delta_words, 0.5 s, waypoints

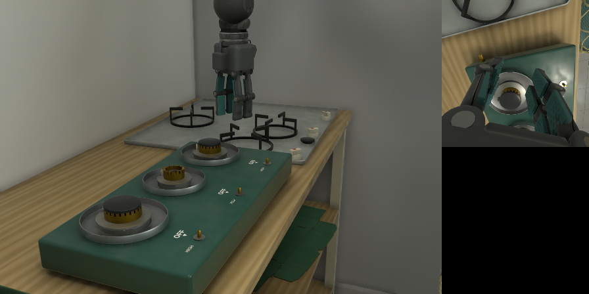R 26 261 1045, 0 100 0, 62 0 -78, 47. Camera 417, 0 32 95, 100 1 0

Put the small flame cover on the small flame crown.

R right 130 down 27 away 139 cw 35
